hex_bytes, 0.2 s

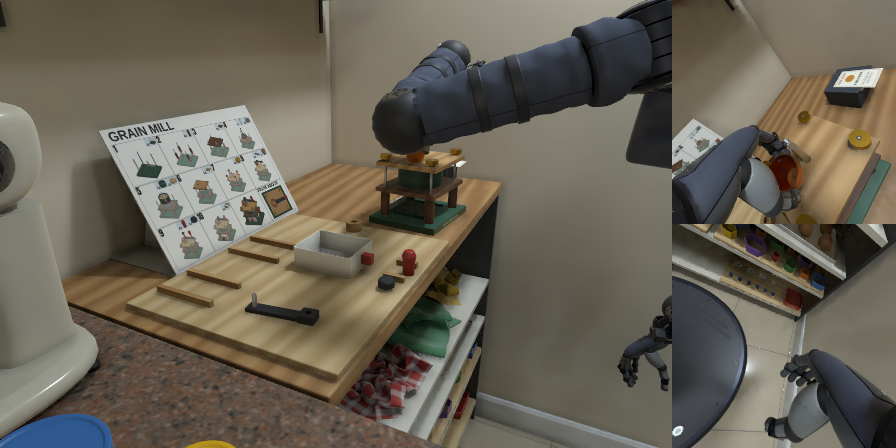R 780 821 1004, 24 93 -28, -60 37 70, 60, tips 15 9 125, 21 84 126, 4 85 125, -12 85 122, -28 87 109. L 183 220 1099, 0 100 6, 51 6 -86, 46, tips 14 -15 124, 23 -75 125, 6 -77 125, -10 -42 56, -22 -42 51. Camera 1308, 0 35 94, 100 1 0

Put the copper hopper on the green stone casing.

8008008008008008005FA8008008008008008008008008008008008008008008008077EB8137778027FEACB800800800800800800800800800800800800800800800
